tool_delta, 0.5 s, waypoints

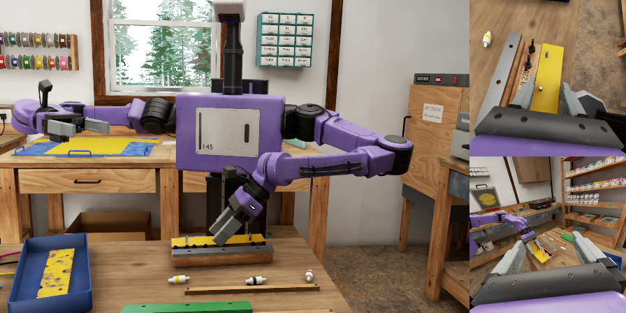R -341 139 975, 88 7 -47, -47 -5 -88, 94. L -31 379 936, -65 75 -12, -17 1 98, 51. Camera 413, 0 20 98, 100 -2 0

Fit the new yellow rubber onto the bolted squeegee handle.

R500501501 L500501500499500499512
